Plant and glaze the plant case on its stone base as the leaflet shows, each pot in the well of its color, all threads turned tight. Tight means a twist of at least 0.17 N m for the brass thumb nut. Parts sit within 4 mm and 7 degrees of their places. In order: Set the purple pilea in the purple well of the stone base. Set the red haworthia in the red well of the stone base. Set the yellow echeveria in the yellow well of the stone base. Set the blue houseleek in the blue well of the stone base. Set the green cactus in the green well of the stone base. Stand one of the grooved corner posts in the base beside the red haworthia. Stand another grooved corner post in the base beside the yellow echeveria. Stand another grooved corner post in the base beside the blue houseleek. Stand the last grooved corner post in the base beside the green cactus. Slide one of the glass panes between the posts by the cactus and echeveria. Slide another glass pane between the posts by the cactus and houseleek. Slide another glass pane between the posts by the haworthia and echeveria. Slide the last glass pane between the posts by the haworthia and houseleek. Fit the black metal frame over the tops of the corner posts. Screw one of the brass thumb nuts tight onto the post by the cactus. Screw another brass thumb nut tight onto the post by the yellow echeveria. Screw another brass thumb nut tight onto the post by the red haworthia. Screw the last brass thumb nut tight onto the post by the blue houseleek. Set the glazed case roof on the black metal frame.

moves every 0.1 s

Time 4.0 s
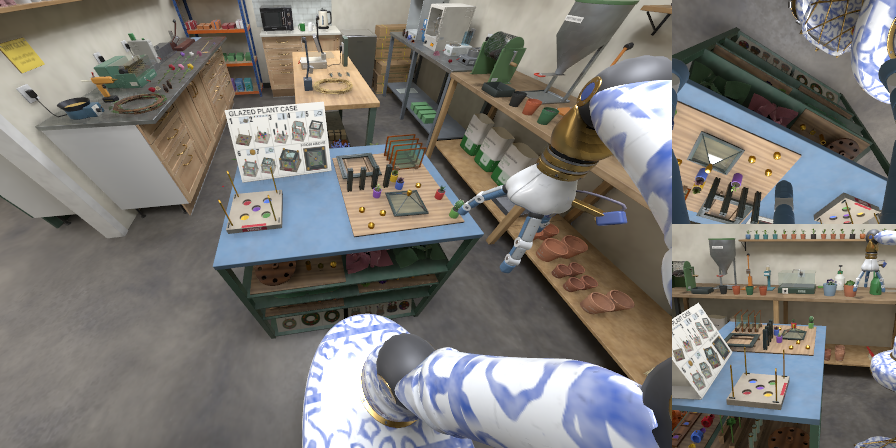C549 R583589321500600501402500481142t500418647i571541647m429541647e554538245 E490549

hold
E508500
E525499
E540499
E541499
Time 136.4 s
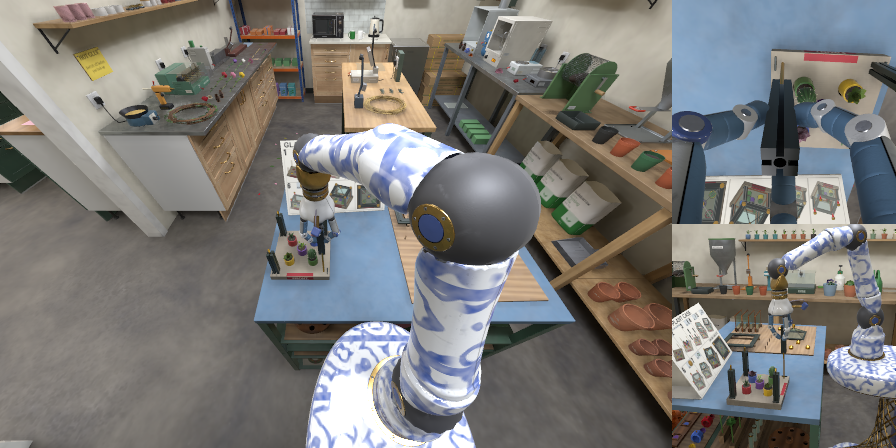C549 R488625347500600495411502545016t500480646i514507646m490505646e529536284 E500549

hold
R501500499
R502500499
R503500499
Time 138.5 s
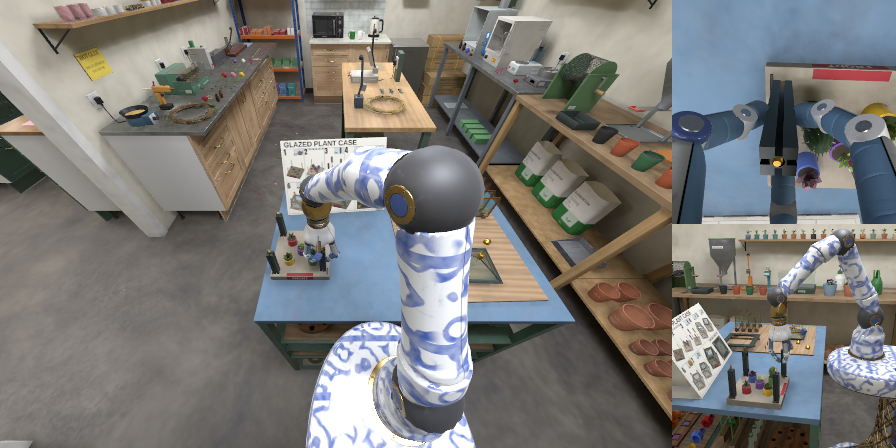C549 R488650347501600494412503547016t500480646i514507646m490505646e525541296 E500549

R499512499
R499505500
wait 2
Rt500506497i495495497m503498498
R498499500t500501500i499500500m501500500
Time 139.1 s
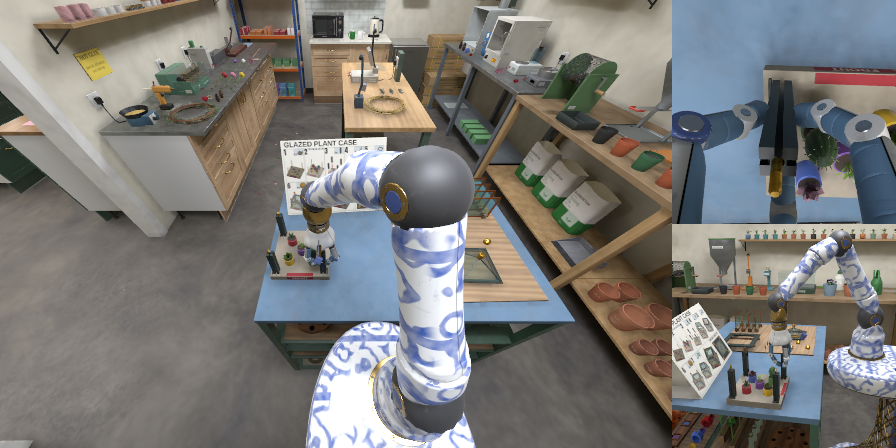C549 R488654347501600494411503546016t500479646i514507646m490505646e525542297 E500549

Rt500499500i501500500m499501500
R499497500t500499500i502501500m499501500
R499491500t500499500i502501500m498501500
R500483499t500499500i503501500m498502500
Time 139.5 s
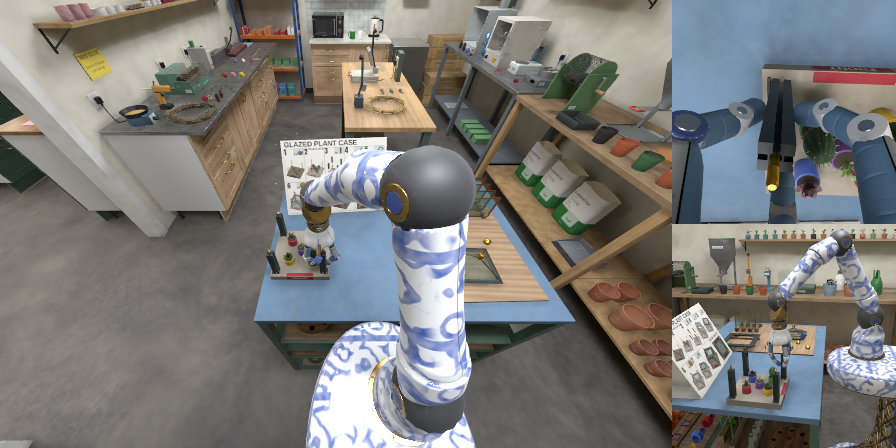C549 R488653347500600494411503546020t500476647i515508646m488506646e525542296 E500549

R500476499t500493499i508505500m490507500
R500473500t500488499i510507500m486509500
R500477501t500491500i509506501m487508501
R501484500t500497501
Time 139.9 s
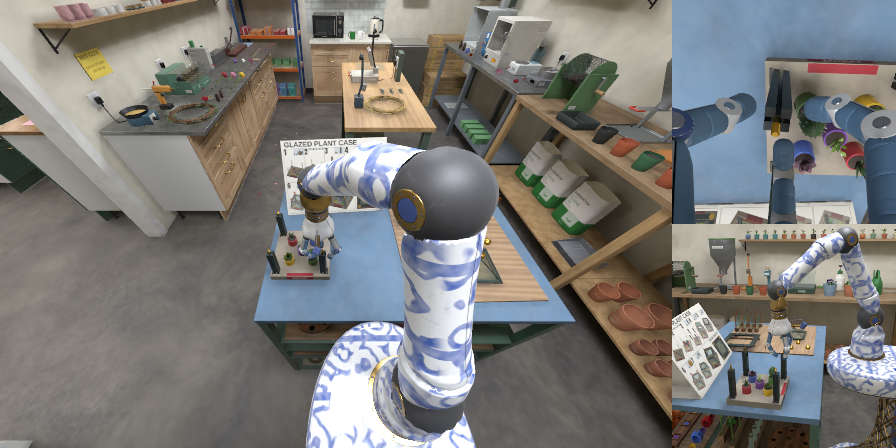C549 R488643347500600494411503546043t500466646i524514646m477513646e527539292 E500549

R500492500t500503501
R500497500t500503500
Ri501501500
hold
R501499500t500503500i497499500m503499500
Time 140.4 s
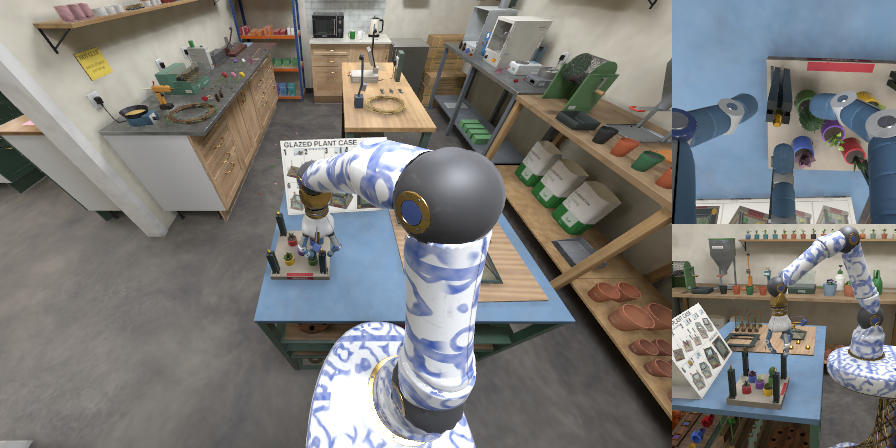C549 R488640347500600494411503546046t500469646i527515647m473515647e527539291 E500549

R502492500t500508500i492495500m508496500
R507485501t500512500i490494500m510495500
R519482501t500503499i495497498m505497498
R531483501t500501500i498499500m502499500
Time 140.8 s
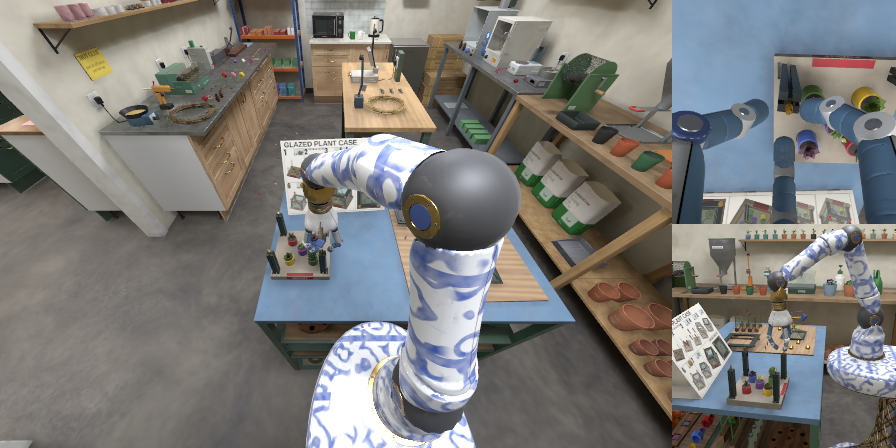C549 R492635347500600494411503546027t500478646i519511647m481511647e529538287 E500549

R541488501500499500500t500501500
R547495502500498500500t500505499i495497499m505497499
R550500502500498499500t500501500i499499500m501499500
R550503503t500501500i498499499m502499499
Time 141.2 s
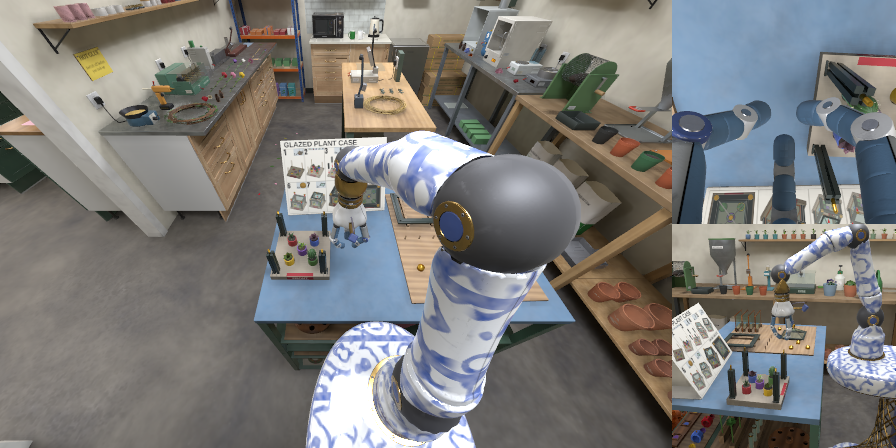C549 R511632348500600495411502545023t500480646i516509646m484510646e534535281 E500549

R550504503501499499500t500504499i495497498m505497498
R550504502500498499500t500499500i500501500m500500501
R550504502500498499500t500502499i496498499m504498499
R550505502501498499500t500499501i502501501m498501501
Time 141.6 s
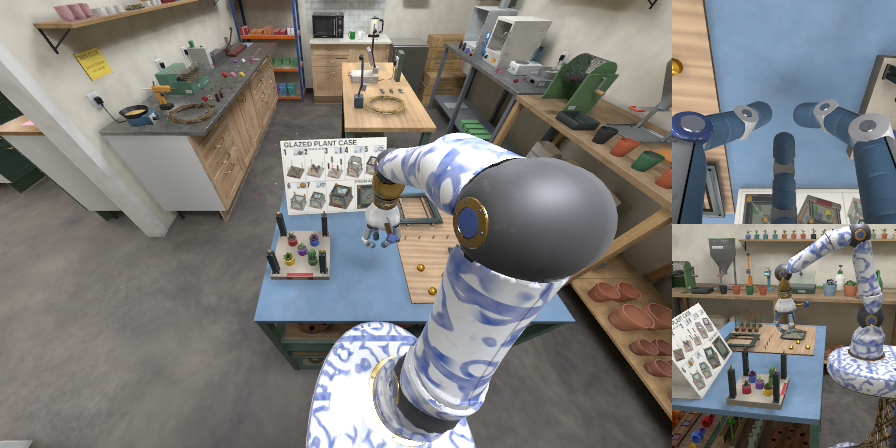C549 R533634350501600495410503542020t500480646i515509645m485509646e538535280 E500549

R549505502t500502500i498499500m503498499
R550504502500499499500t500505498i494496497m506496497
R550504503500498500500t500500501i502501501m498501501
R549504503
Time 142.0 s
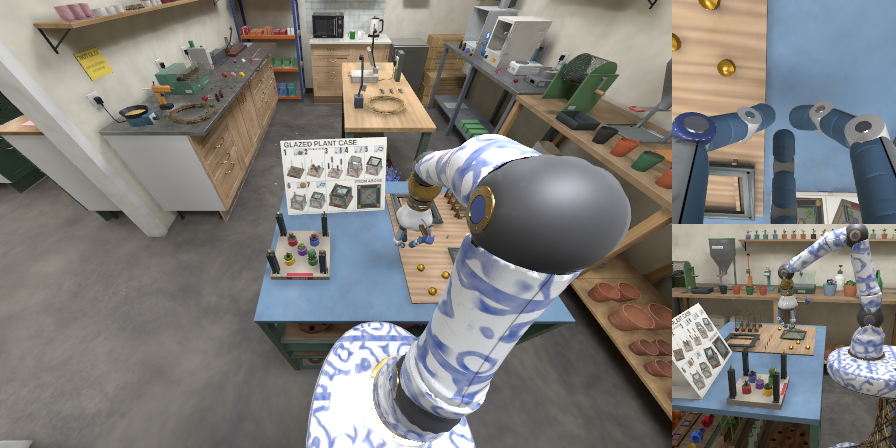C549 R555636351501600496408502540012t500484645i511507644m489506644e542535282 E500549

R544504502501499499500
R537503502
R527502502
R518502501
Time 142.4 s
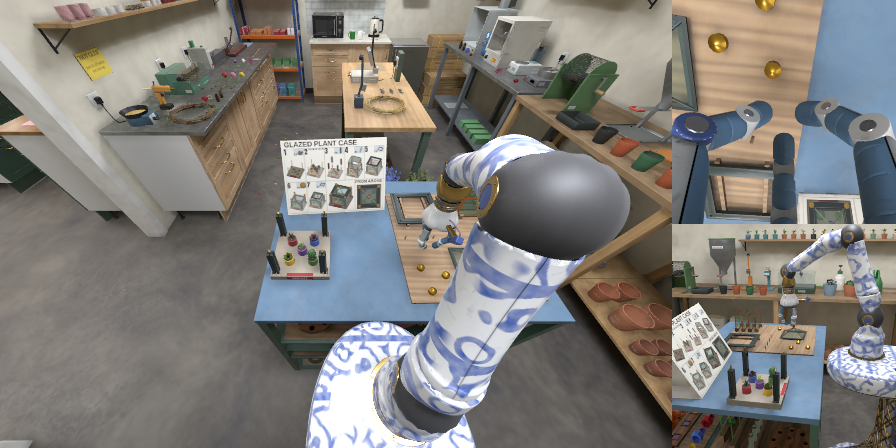C549 R571638352501600497408502539022t500481647i516509646m484509646e546537286 E500549

R508501500
hold
hold
hold
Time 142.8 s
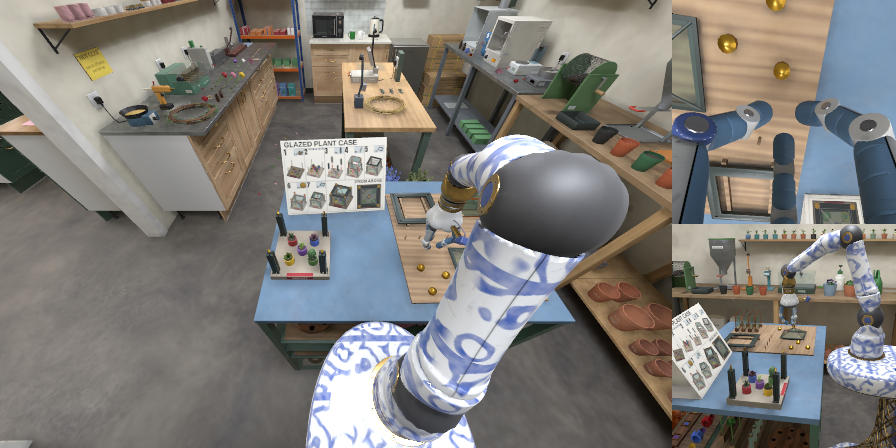C549 R573638352502600497408503539022t500481647i516509646m484509646e547537286 E500549

hold
B500498500
B499494500
R501500500 B499488500
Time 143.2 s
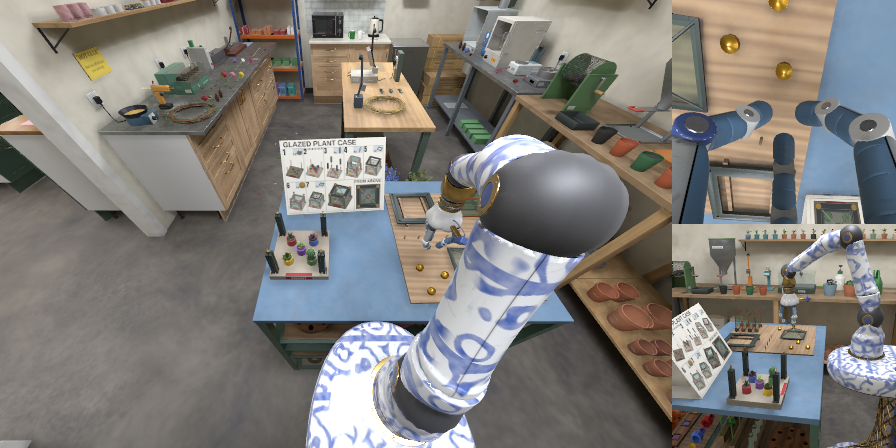C549 R573638352502600497408503539022t500481647i516509646m484509646e547537286 E500549

B498484500
B498479500
B497475500
B497471500
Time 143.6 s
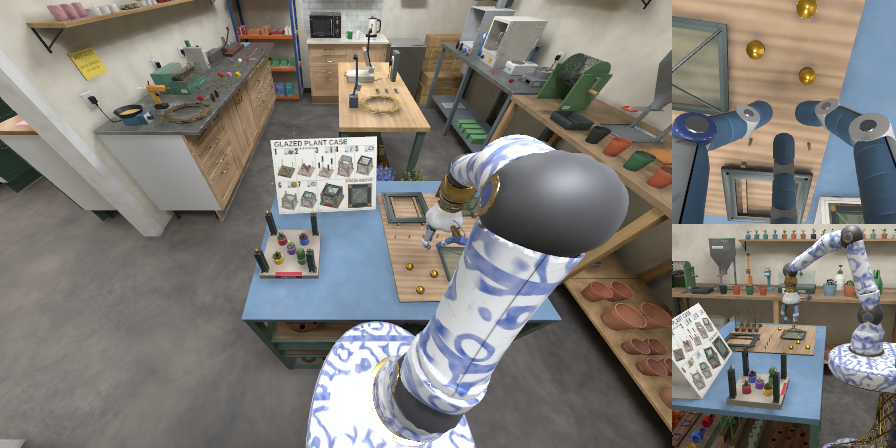C549 R573638352502600497408503539022t500481647i516509646m484509646e546537286 E500549

B496468500
B496464500
B495460500
B495456500
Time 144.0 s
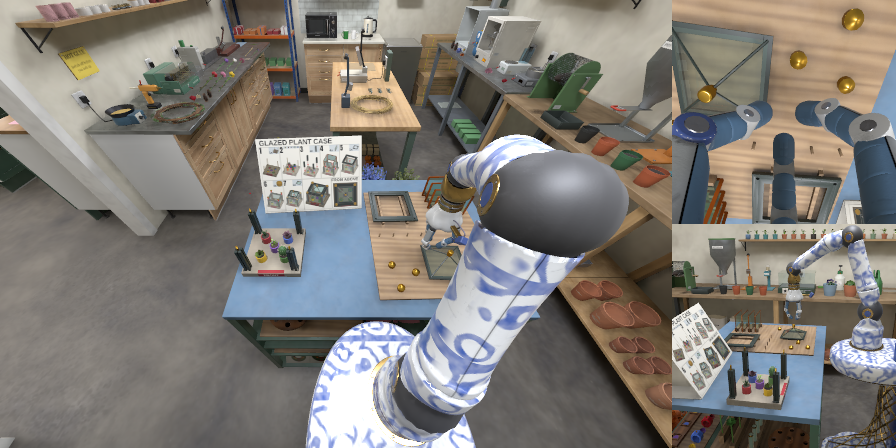C549 R573638352502600497408503539022t500481647i516509646m484509646e545537286 E500549

B495453500
B495451500
B494449500
B494448500
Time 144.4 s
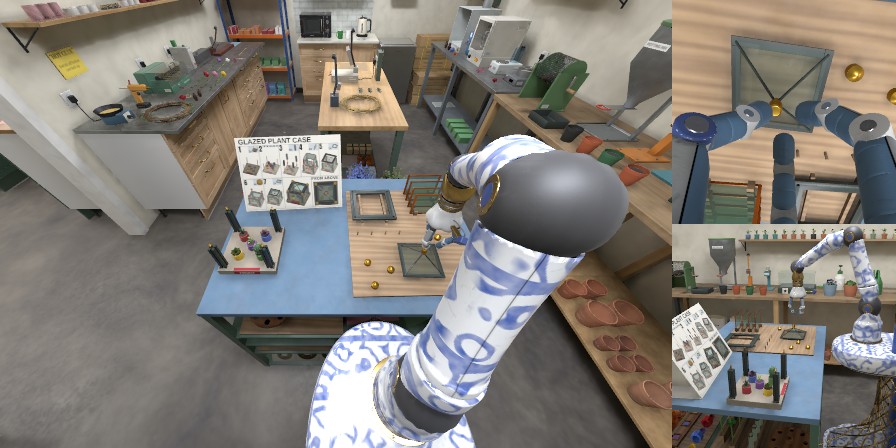C549 R573638352502600497408503539022t500481647i516509646m484509646e547537286 E500549

B494446500
B494445500
B494444500
B494444500
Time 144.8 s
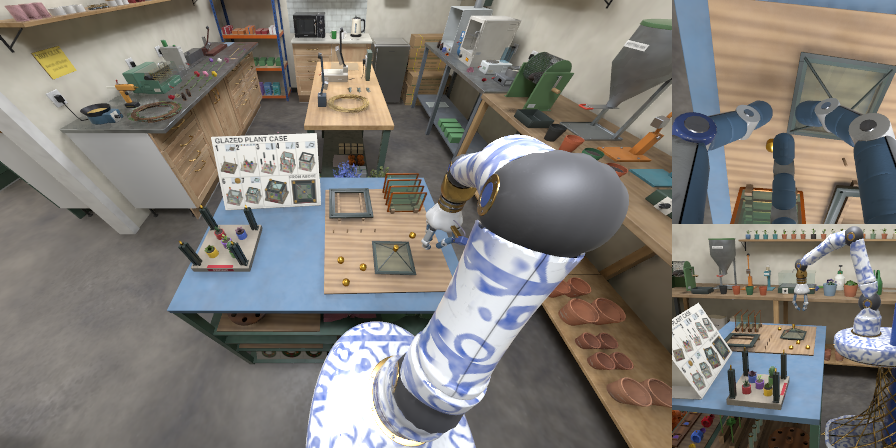C549 R573638352502600497408503539022t500481647i516509646m484509646e544537287 E500549

B493444500
B493444499
B494445499
B494446500
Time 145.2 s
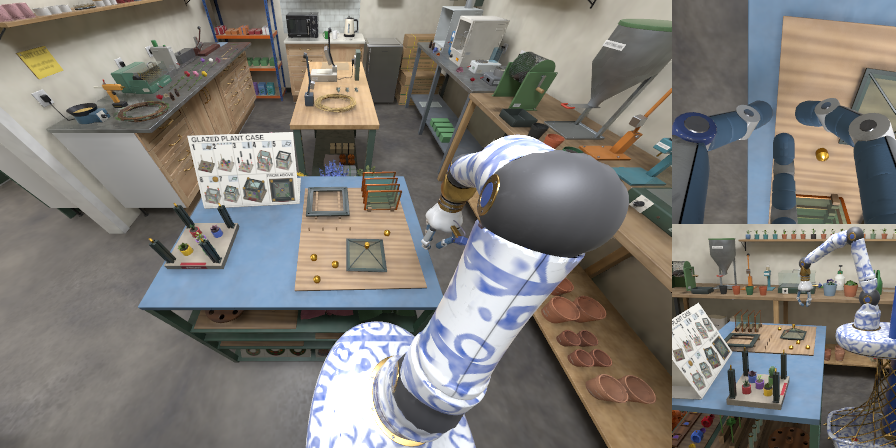C549 R573638352502600497408503539022t500481647i516509646m484509646e544537286 E500549

B494448500
B494450500
B495453500
B495455500
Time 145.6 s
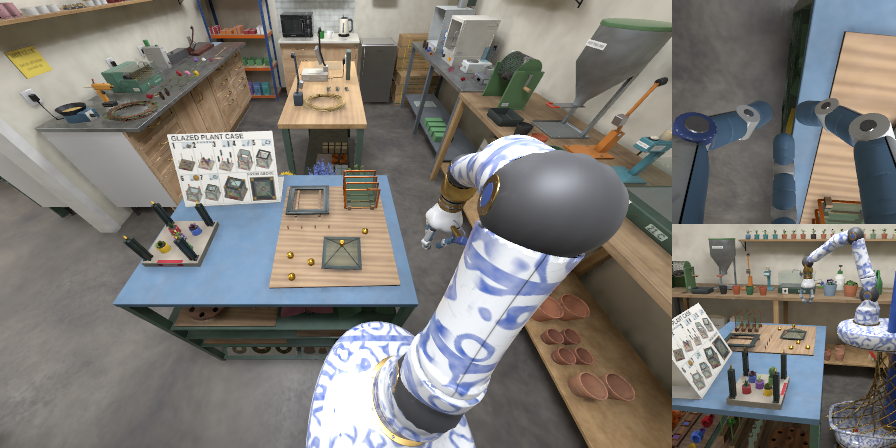C549 R573638352502600497408503539022t500481647i516509646m484509646e545537286 E500549

B496458500
B496462500
B496465500
B496469500
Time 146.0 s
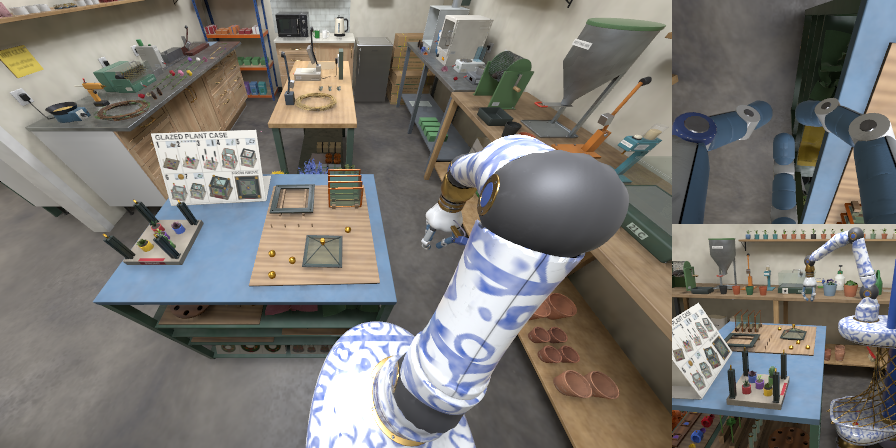C549 R573638352502600497408503539022t500481647i516509646m484509646e545537286 E500549

B497473500
B498477500
B498481500
B498486500
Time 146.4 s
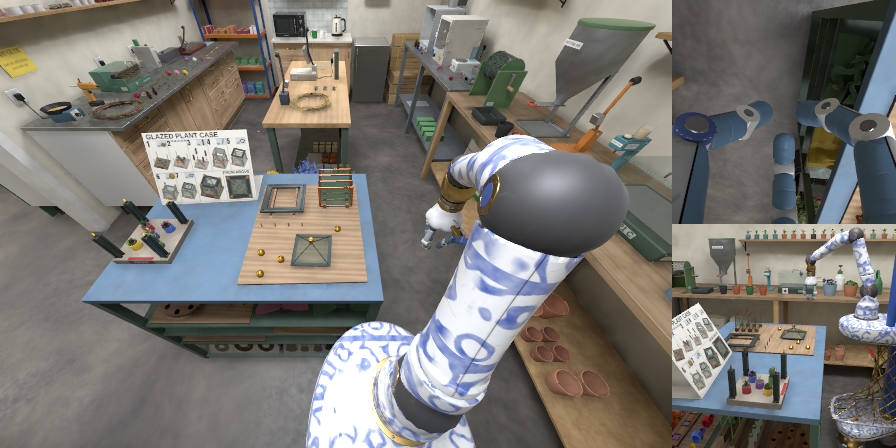C549 R573638352502600497408503539022t500481647i516509646m484509646e546537286 E500549

B499491500
hold
B500498502
B500496507
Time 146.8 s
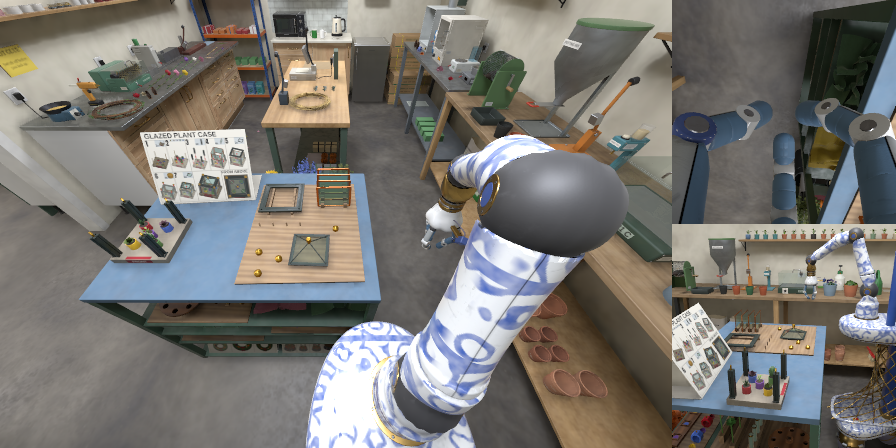C549 R573638352502600497408503539022t500481647i516509646m484509646e547537286 E500549

B500492514
B500489521
B500485528
B501482535
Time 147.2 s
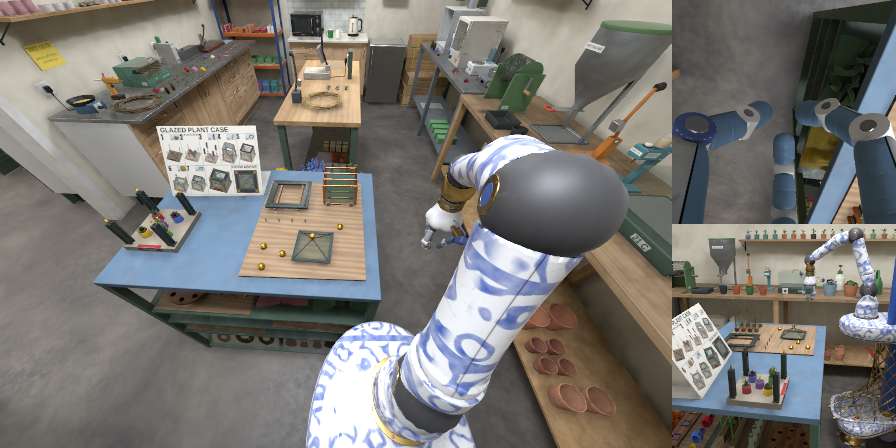C549 R573638352502600497408503539022t500481647i516509646m484509646e547537286 E500549

B501478541
B501475546
B501472552
B502470557
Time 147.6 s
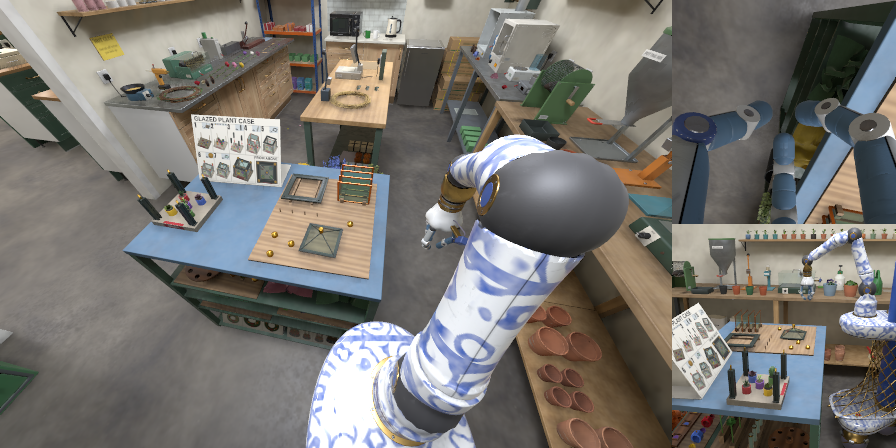C549 R573638352502600497408503539022t500481647i516509646m484509646e546537286 E500549

B502467562
B502464567
B502461571
B503460574
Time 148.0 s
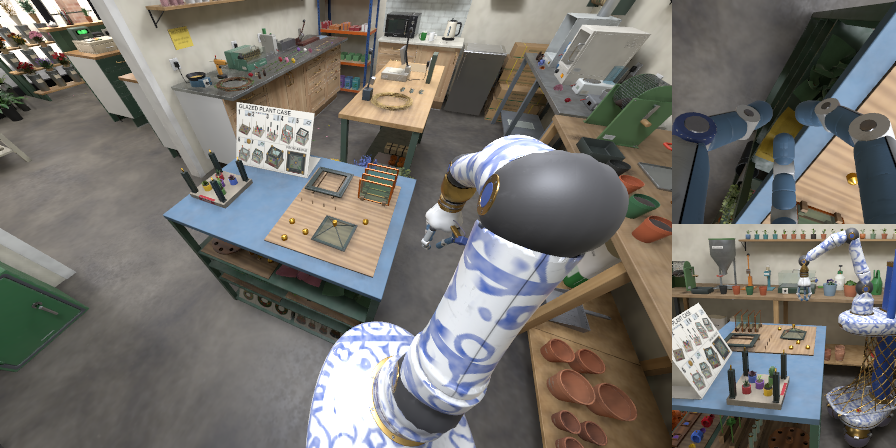C549 R573638352502600497408503539022t500481647i516509646m484509646e547537286 E500549

B503459578
B503457581
B503456582
B504455583
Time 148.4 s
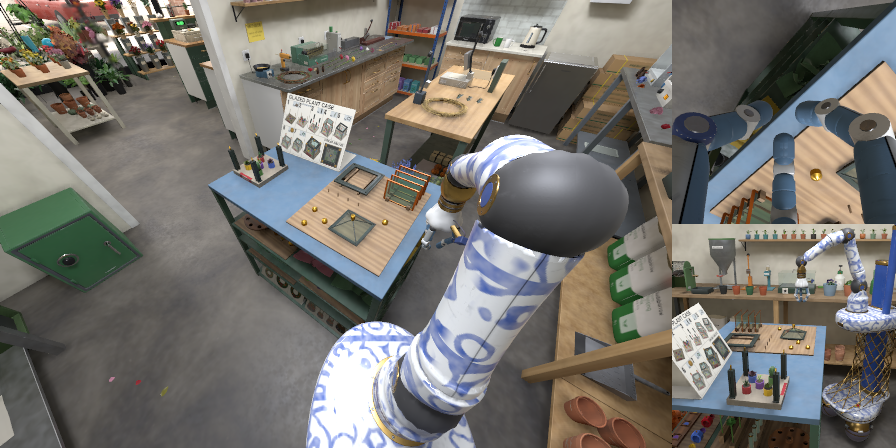C549 R573638352502600497408503539022t500481647i516509646m484509646e546537286 E500549

B504455584
B503455585
B503454585
B503455584
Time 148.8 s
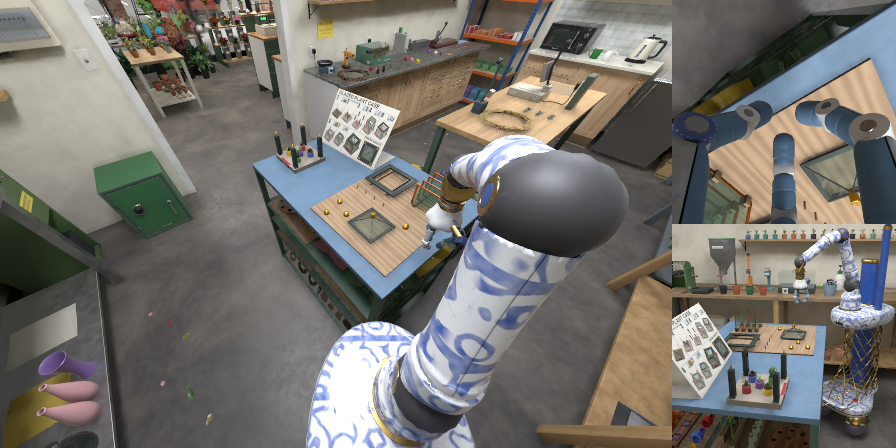C549 R573638352502600497408503539022t500481647i516509646m484509646e546537286 E500549

B504455584
B504457581
B503458578
B502459576
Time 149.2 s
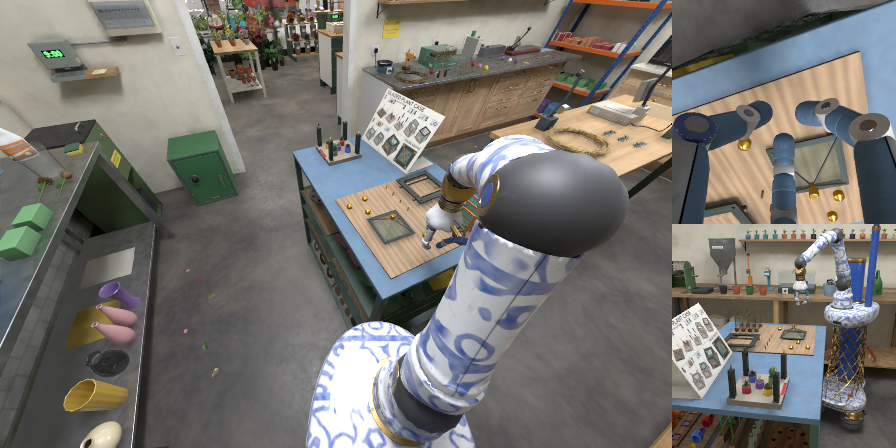C549 R573638352502600497408503539022t500481647i516509646m484509646e547537286 E500549

B502461573
B503463569
B503465565
B502468560
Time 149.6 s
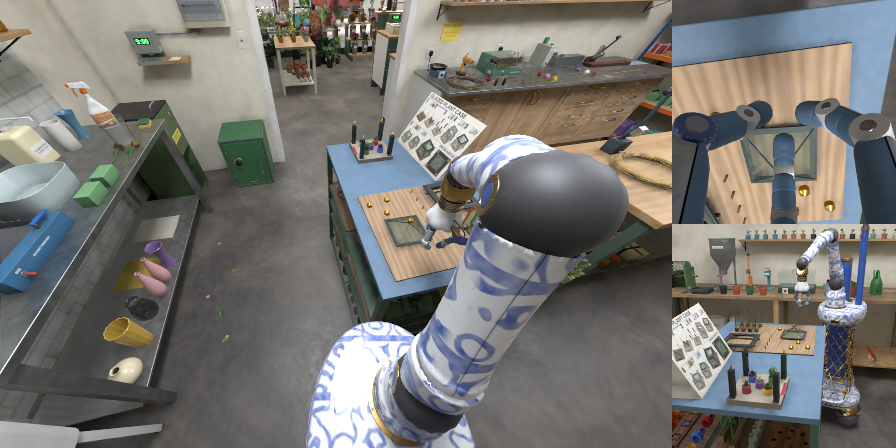C549 R573638352502600497408503539022t500481647i516509646m484509646e546537286 E500549

B501471555
B501474549
B501477543
B501480538
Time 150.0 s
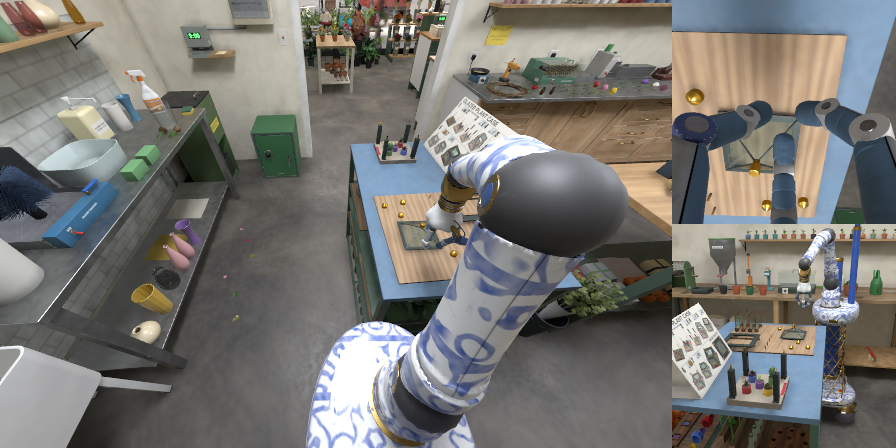C549 R573638352502600497408503539022t500481647i516509646m484509646e546537286 E500549

B500483532
B500486524
B500490517
B500494511
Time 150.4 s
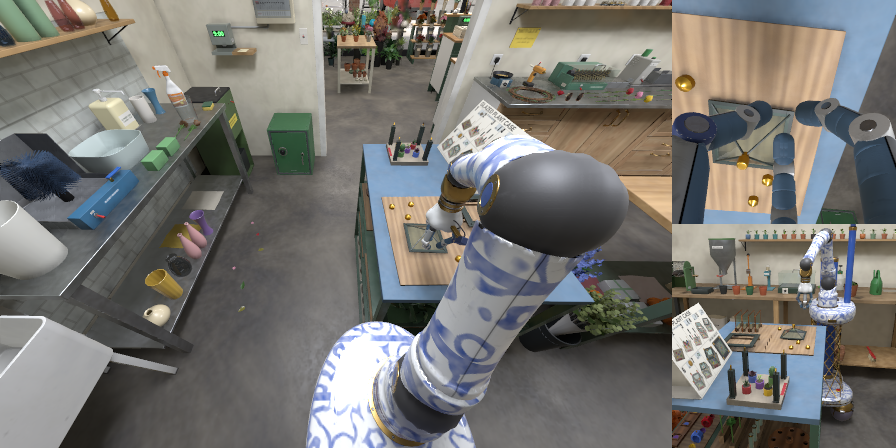C549 R573638352502600497408503539022t500481647i516509646m484509646e547537286 E500549

hold
hold
hold
hold
B501496499
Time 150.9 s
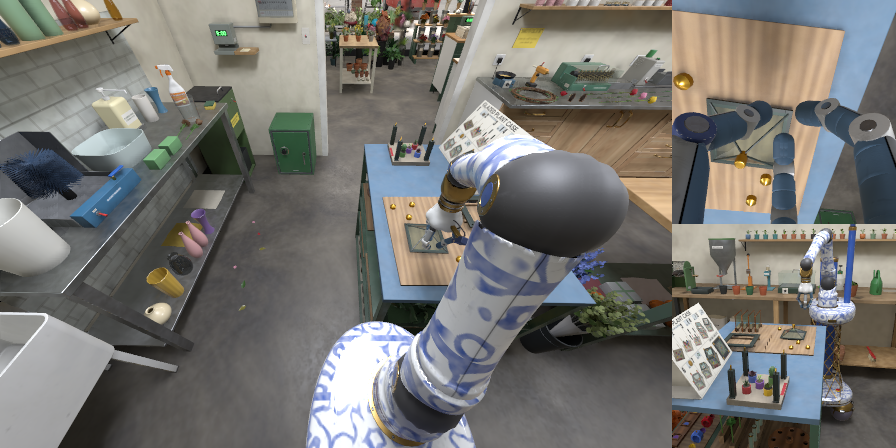C549 R573638352502600497408503539022t500481647i516509646m484509646e547537286 E500549

B506484498
B511470496
B513462494
B512465494
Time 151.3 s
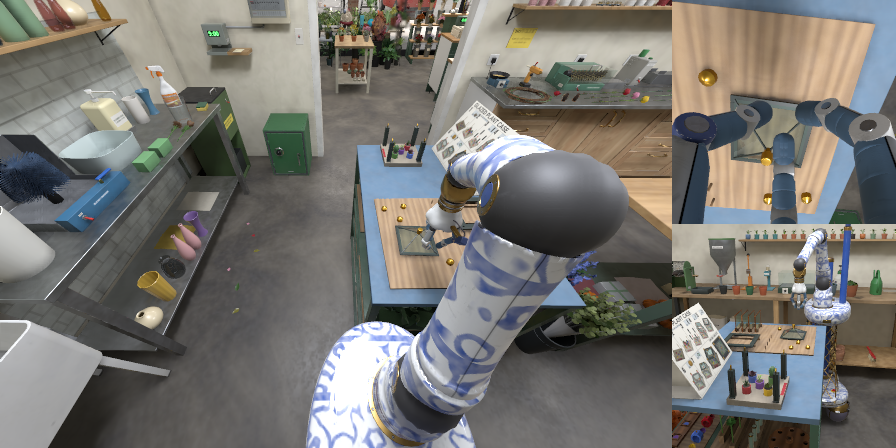C549 R573638352502600497408503539022t500481647i516509646m484509646e549537287 E500549

B508478497
hold
hold
hold
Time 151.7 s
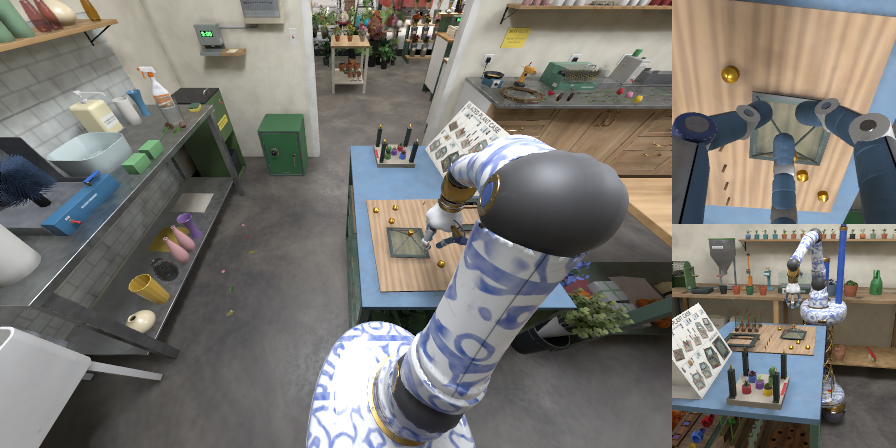C549 R573638352502600497408503539022t500481647i516509646m484509646e548537286 E500549

hold
hold
hold
R508500500500499500500
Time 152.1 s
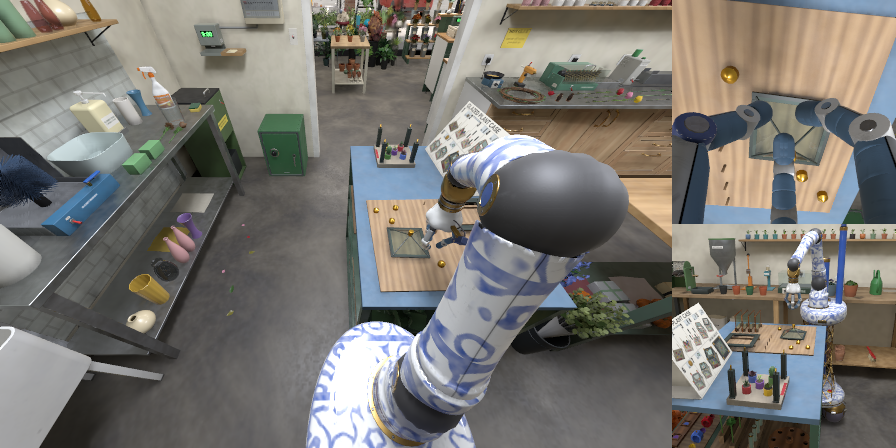C549 R573638352502600497408503539022t500481647i516509646m484509646e547537286 E500549

R518500501500498500500
R531499502500497500500
R541499502500495500500
R547499503501494500500
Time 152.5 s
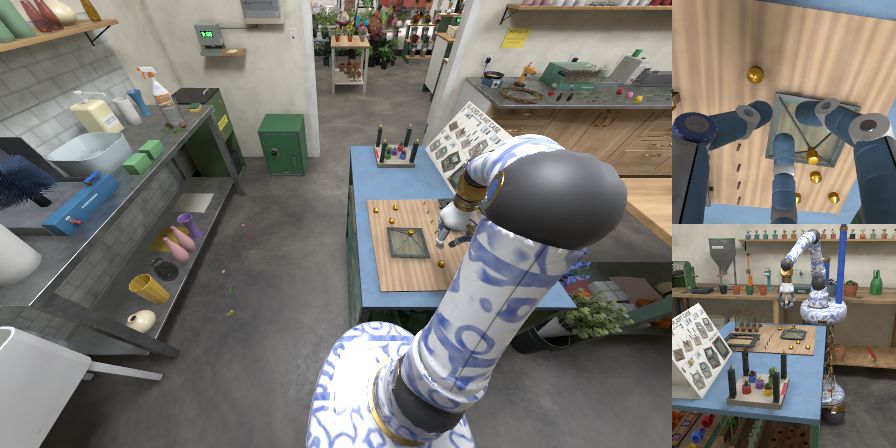C549 R585638353502600497406503535022t500481647i516509646m484509646e551539289 E500549

R549499503501493500500
R550499502501492500500
R550500503501492499500
R550500503501492499500
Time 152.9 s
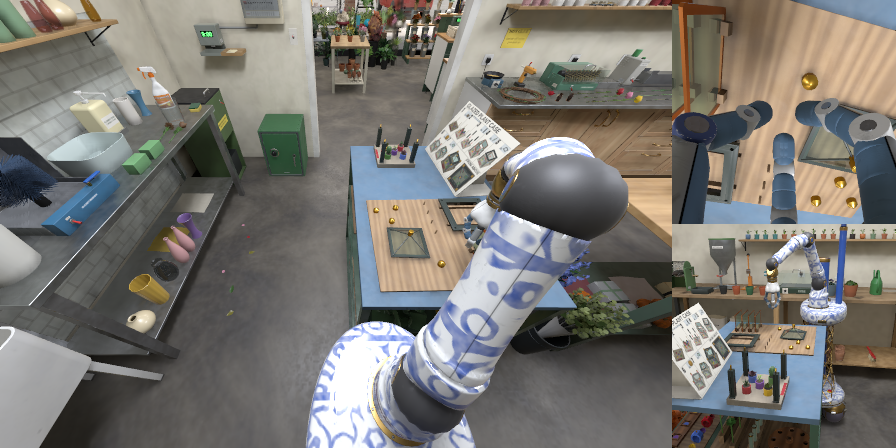C549 R604637354502600498403502525022t500481647i516509646m484509646e561543295 E500549

R550499503501492499500
R550499502501492499500
R550499502501491499500
R550499503501491499500
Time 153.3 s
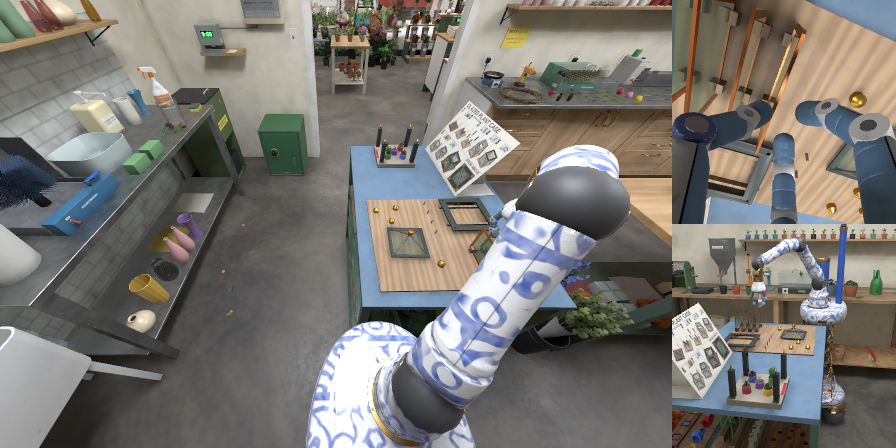C549 R629637355502600499401503511022t500481647i516509646m484509646e573551300 E500549

R550500503501493499500
R550500502500494499500
R547500502500494499500
R539503502501495499500
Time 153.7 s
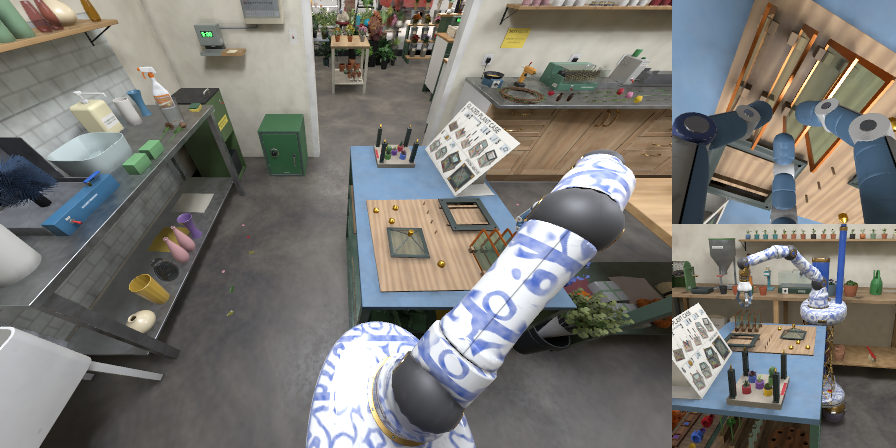C549 R650637357503600499400503501022t500481647i516509646m484509646e587564304 E500549

R529506502501496499500
R517509502
R507511501
R501507500
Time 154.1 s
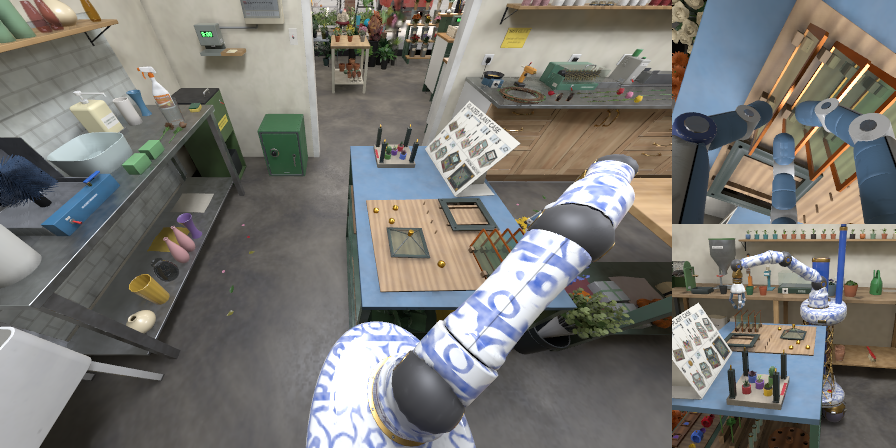C549 R658640357503600500400503497022t500481647i516509646m484509646e593572306 E500549

hold
hold
R499507501500499500500
R499514502
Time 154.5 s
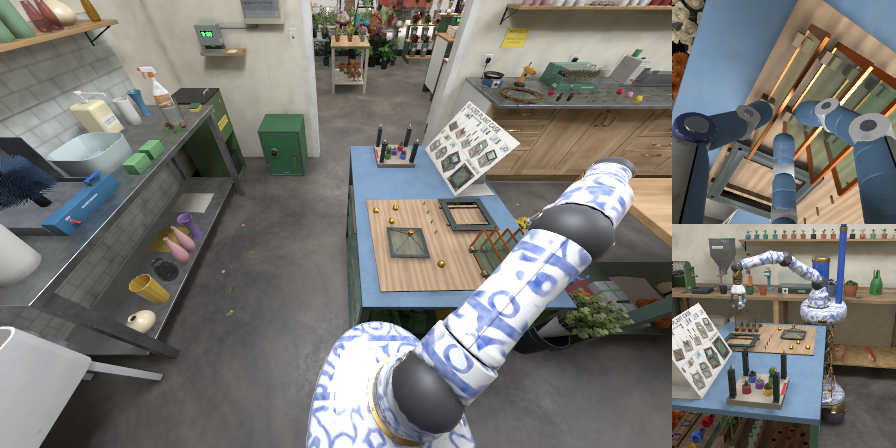C549 R658642358504600500400504497022t500481647i516509646m484509646e593572306 E500549

R499521502
R499524501
R499520500
R500513500
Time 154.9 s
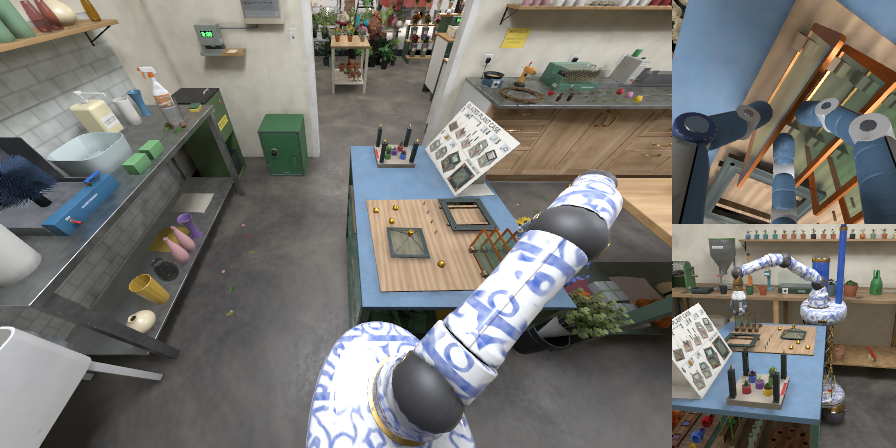C549 R658652358504600500400504496022t500481647i516509646m484509646e594574307 E500549

R500507500
hold
hold
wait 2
Rt500503500i498499500m502499500
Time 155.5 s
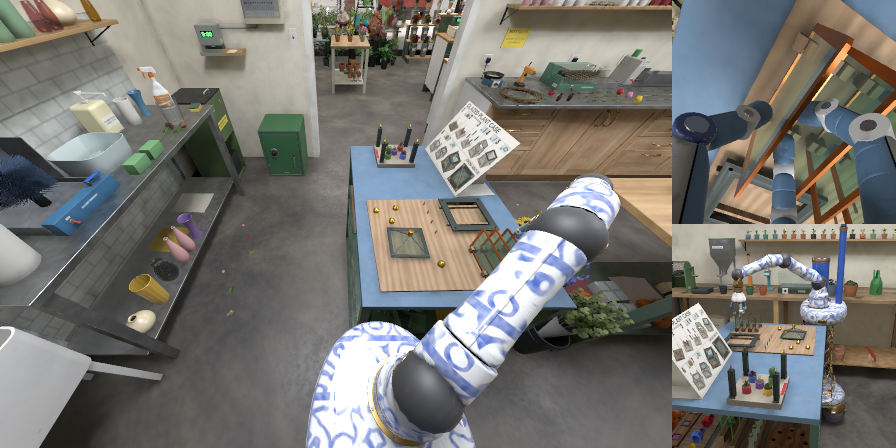C549 R658653358504600500400504496022t500481647i516509646m484509646e594574307 E500549

Rt500506500i496498500m504498500
hold
Rt500506500i496498500m504498500
Rt500506500i496498500m504497500
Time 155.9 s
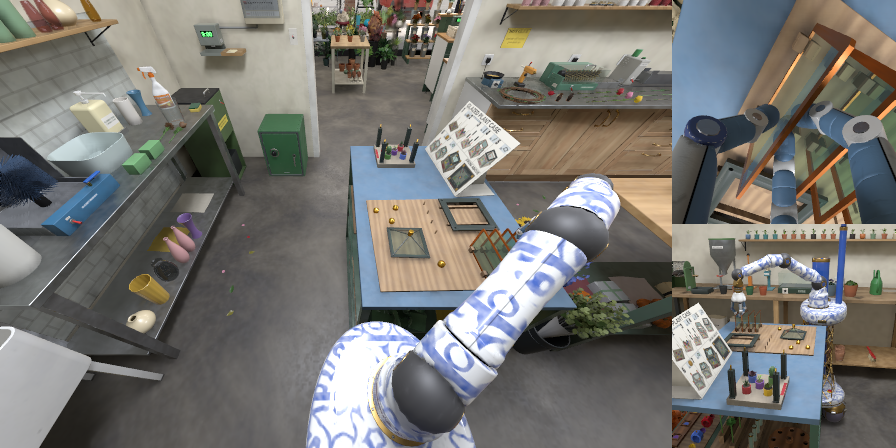C549 R658653358504600500400504496011t500488647i512507647m488507647e594574307 E500549

Rt500506500i496498500m504497500
Ri496497500m505497500
Rt500500499i495497500m500500499
Ri495496500
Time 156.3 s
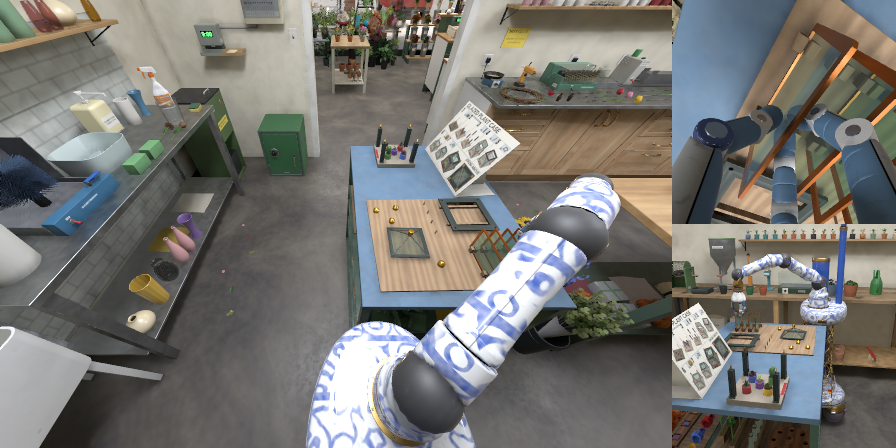C549 R658653358504600500400504496006t500489648i509506648m490506647e594574307 E500549

Ri494496499m499500499
Rt500507498i495496497m506496498
Rt500513494i489493491m513492493
Rt500519490i483489486m519488488
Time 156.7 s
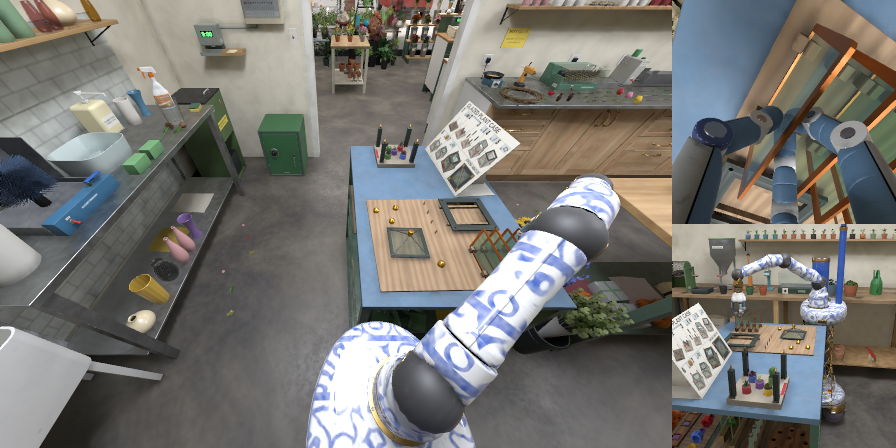C549 R658653358504600500400504496001t500491647i506505646m493505646e594574307 E500549

Rt500518489i482487485m518488487
R500498500
R500493500t500517490i483487487
R500485500i484487487m516488488
R499473499500499500500
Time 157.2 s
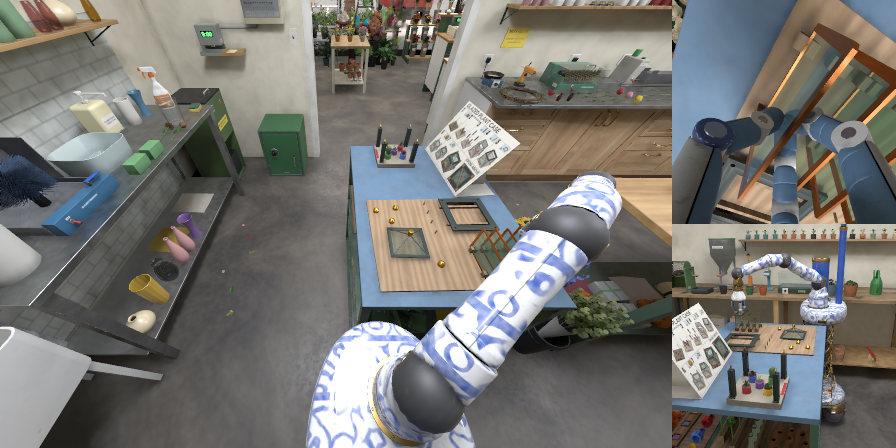C549 R658652358504600500400504496000t500492646i505505646m494505645e593573307 E500549

R498462499500497500500
R494453499500496501500
R490449499500495501500
R482450499500493500500
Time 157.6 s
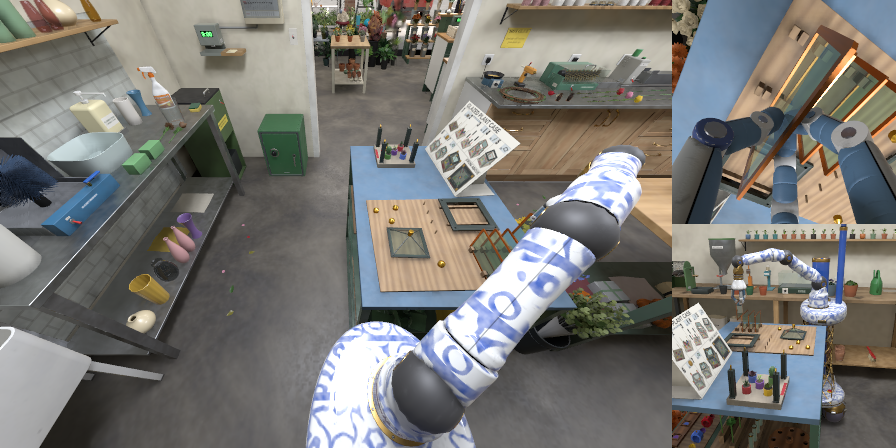C549 R656632358503600500400503491000t500492647i505505646m494505645e591568305 E500549

R474453498500493500500
R464459497500492501500i485486487
R457468497499492501500
R452477497499491500500
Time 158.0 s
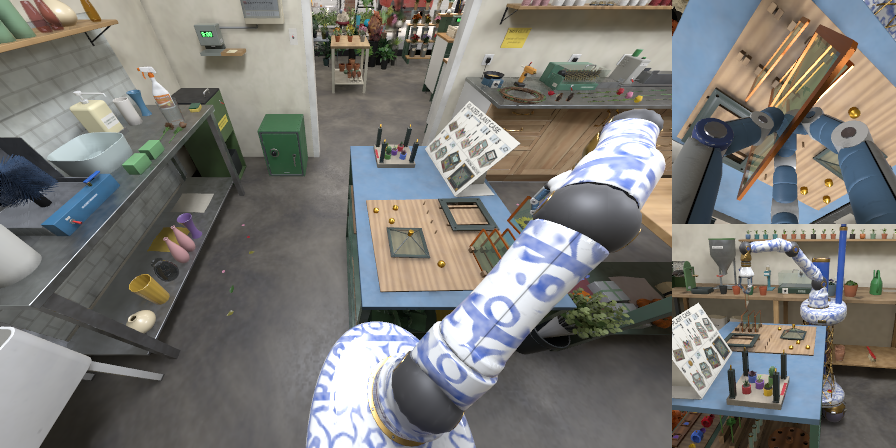C549 R641614357503600501402503479000t500492647i505505646m494505645e580555300 E500549

R448485496500491500500
R446492496500491501500
R445497496499491501500
R446500496499490501500
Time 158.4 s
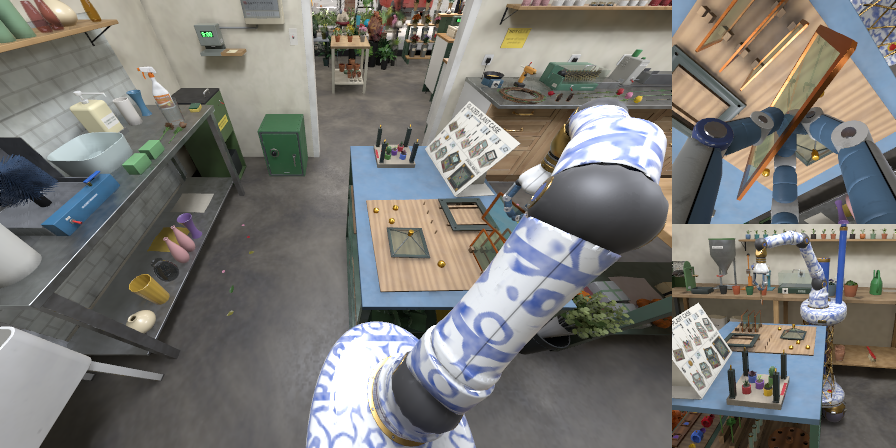C549 R618610355503600501406504466000t500491647i505505646m494505645e565543290 E500549

R446500496500490501500i486485488m515487488
R445500496500490501500
R446501496500491501500
R446501496499491501500
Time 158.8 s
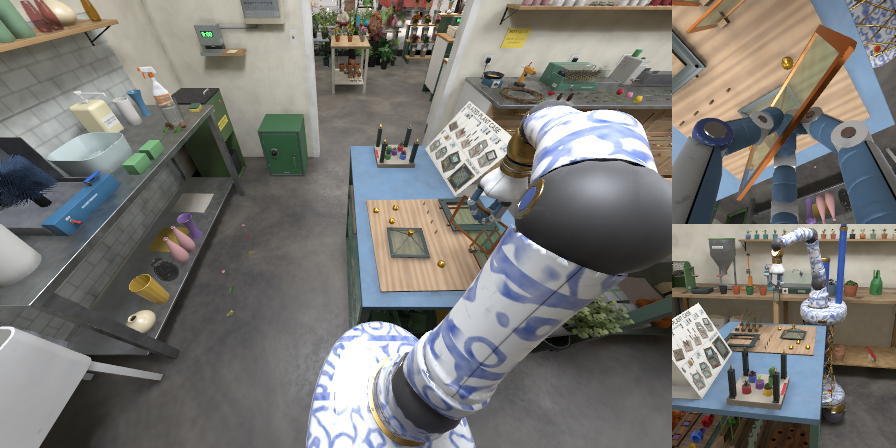C549 R595611353503600502412503453000t500491647i505504646m494505645e553536281 E500549

R446500496499491501500
R446500496500491501500
R446501496500491501500
R447501496500492501500
